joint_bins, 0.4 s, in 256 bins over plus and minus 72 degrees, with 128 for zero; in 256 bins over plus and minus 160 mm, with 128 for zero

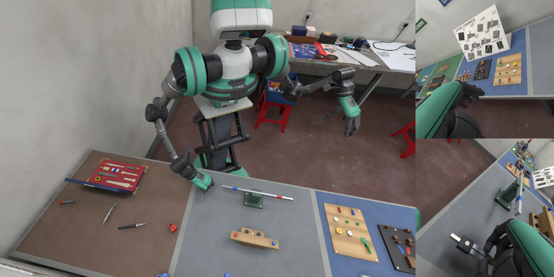R joints -24 29 8 116 61 -68 -57, 306 -250 805, -1 1 -100, 55 84 1, 4, tips 18 33 106, 18 59 108, 7 44 64, -10 41 57, -21 41 52. L joints 6 38 23 132 45 -102 11, 397 358 1085, 1 0 -100, -100 0 -1, 96, tips 15 12 123, 21 -106 124, 4 -106 125, -13 -107 122, -28 -104 102. Torso joints 342. Base. Camera 711 -427 1659, -61 28 -74, 40 92 2

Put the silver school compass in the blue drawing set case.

100 115 167 144 138 131 135 0 128 128 128 128 128 128 128 129 127 128 129 127 128 128 128 128 128 128 128 128 128 128 255 128 128 128 128 128 128 128 128 128 128 128 128 128 128 128 128 128 128 128
